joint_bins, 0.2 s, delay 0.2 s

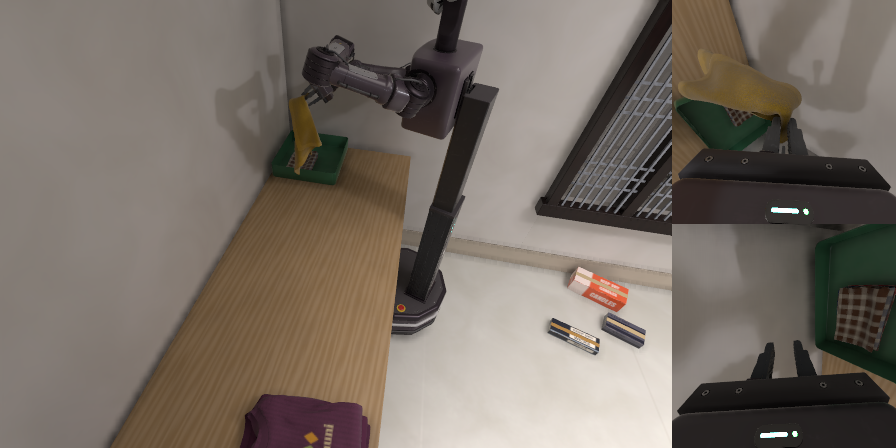R joints 46 33 -48 81 -35 -29 -19, 709 -102 351, 70 36 -61, -60 -16 -78, 27. L joints 115 38 -106 118 -72 -27 78, 561 119 500, 71 0 -71, 71 0 71, 10. Torso joints 937. Base. Camera -276 1265 1145, 36 -61 -70, -85 -52 2

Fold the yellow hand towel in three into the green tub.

128 128 128 130 128 127 129 62 128 130 128 130 128 128 128 13 128 125 132 129
